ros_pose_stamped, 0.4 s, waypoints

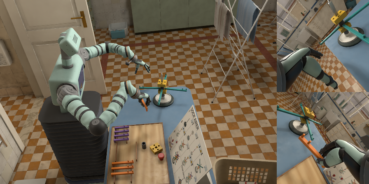R 511 -190 190, 1 -1 -100, 95 31 1, 7, tips 13 30 104, 20 50 105, 6 49 105. L 506 241 150, 0 0 -100, -100 0 0, 81, tips 13 10 103, 18 -89 104, 3 -90 105. Base. Camera 556 -1429 1256, -5 79 -61, 99 -2 -10
right_pose: {position: {x: 0.5115, y: -0.1897, z: 0.1901}, orientation: {x: 0.585, y: 0.811, z: -0.001, w: 0.006}}
right_gripper: {position: 0.0069}
right_thumb: {thumb_x: 0.0132, thumb_y: 0.0303, thumb_z: 0.1042}
right_index: {index_x: 0.0202, index_y: 0.0501, index_z: 0.1048}
right_middle: {middle_x: 0.0058, middle_y: 0.0495, middle_z: 0.1053}
left_pose: {position: {x: 0.5056, y: 0.2412, z: 0.1498}, orientation: {x: 0.707, y: -0.707, z: -0.001, w: 0.001}}
left_gripper: {position: 0.0806}
left_thumb: {thumb_x: 0.0127, thumb_y: 0.0103, thumb_z: 0.1033}
left_index: {index_x: 0.0178, index_y: -0.0890, index_z: 0.1043}
left_middle: {middle_x: 0.0035, middle_y: -0.0895, middle_z: 0.1052}
base: {forward: 0.0000, left: 0.0000, turn_left: 0.000}

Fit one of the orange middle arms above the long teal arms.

right_pose: {position: {x: 0.5450, y: -0.0721, z: 0.2063}, orientation: {x: 0.364, y: 0.931, z: 0.009, w: 0.004}}
right_gripper: {position: 0.0000}
right_thumb: {thumb_x: 0.0147, thumb_y: 0.0449, thumb_z: 0.0991}
right_index: {index_x: 0.0190, index_y: 0.0433, index_z: 0.1023}
right_middle: {middle_x: 0.0049, middle_y: 0.0413, middle_z: 0.1015}
left_pose: {position: {x: 0.5056, y: 0.2414, z: 0.1498}, orientation: {x: 0.707, y: -0.707, z: -0.001, w: 0.001}}
